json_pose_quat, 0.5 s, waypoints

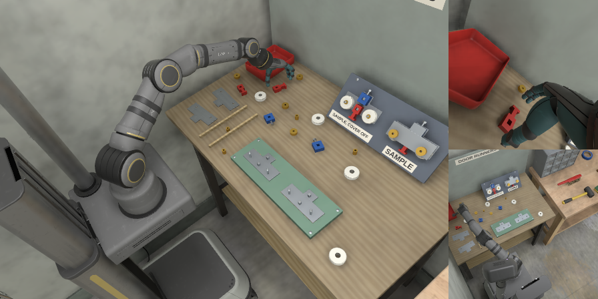R 683 107 44, 0 -1 -100, 96 -27 0, 72, tips 13 -3 104, 18 81 105, 4 82 105. Base. Camera 70 -662 891, 25 59 -77, 80 -57 -17
{"arm": {"position": [0.683, 0.107, 0.044], "rotation": [0.002, 0.797, 0.604, -0.003], "gripper": 0.072, "thumb": [0.013, -0.003, 0.104], "index": [0.018, 0.081, 0.105], "middle": [0.004, 0.082, 0.105]}, "base": [0.000, 0.000, 0.000]}

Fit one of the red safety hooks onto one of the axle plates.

{"arm": {"position": [0.684, 0.106, 0.035], "rotation": [0.002, 0.797, 0.604, -0.002]}}
